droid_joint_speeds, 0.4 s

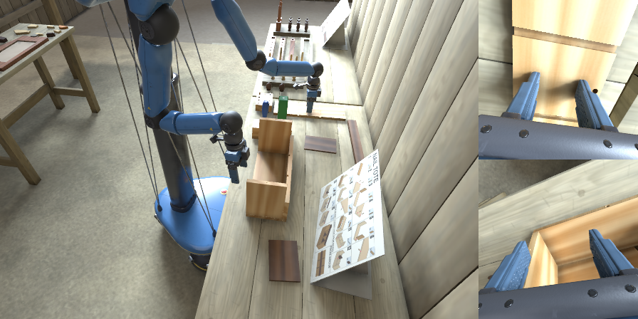R joints 6 -20 130 0 -103 -6, 327 -244 159, 12 -1 -99, 0 100 -1, 80. L joints 31 20 61 0 -81 -21, 480 455 28, 1 0 -100, -18 98 0, 49. Torso joints 757. Base. Camera 597 -993 993, -24 68 -69, 94 34 -1

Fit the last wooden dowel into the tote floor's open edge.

[0.01, 0.00, 0.00, 0.00, 0.00, -0.01, 0.15, -0.01, -0.02, 0.04, 0.00, -0.02, 0.01, 0.47, 0.000, 0.000, 0.000, 0.000]
